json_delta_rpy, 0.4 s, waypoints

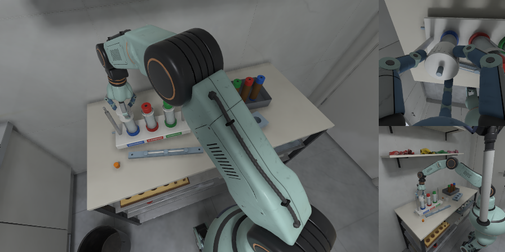R 568 297 200, 1 18 -98, -54 -83 -16, 59, tips 0 -38 146, 35 8 145, -24 31 145. Base. Head -19 55. Camera 38 186 747, 54 -19 -82, -33 -95 0

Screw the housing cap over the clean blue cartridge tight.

{"arm": {"position": {"x": -0.7, "y": 0.3, "z": -0.9}, "rotation": {"roll": 0.1, "pitch": 0.1, "yaw": -0.2}, "grip": 0.51, "thumb": {"thumb_x": 0.0, "thumb_y": -4.9, "thumb_z": 0.0}, "index": {"index_x": 3.8, "index_y": 14.5, "index_z": 2.1}, "middle": {"middle_x": -12.0, "middle_y": -6.6, "middle_z": 2.0}}, "base": {"forward": 0.1, "left": -0.1, "turn_left": 0.0}}
